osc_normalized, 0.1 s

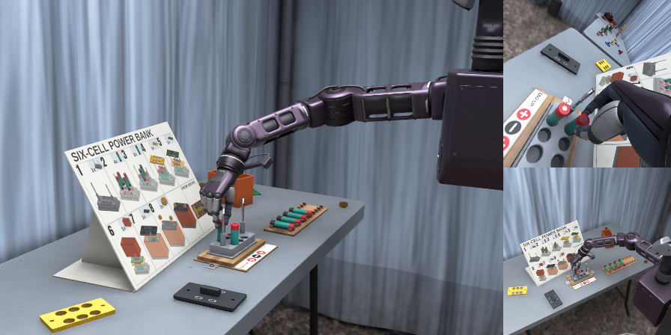R 572 97 79, -5 6 -100, 25 97 4, 8, tips 13 24 105, 13 52 106, 6 37 54, -9 35 49, -18 34 44. Base. Camera 98 1244 505, 32 -92 -23, -94 -34 3

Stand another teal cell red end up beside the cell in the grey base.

[0.000, 0.000, 0.000, 0.000, 0.000, 0.000, 0.70, -0.001, -0.015, 0.001, -0.004, 0.015, 0.001, 0.000, 0.000, 0.000, 0.000, 0.000, 0.000, 0.000, 0.000, 0.000, 0.000, 0.000, 0.000]
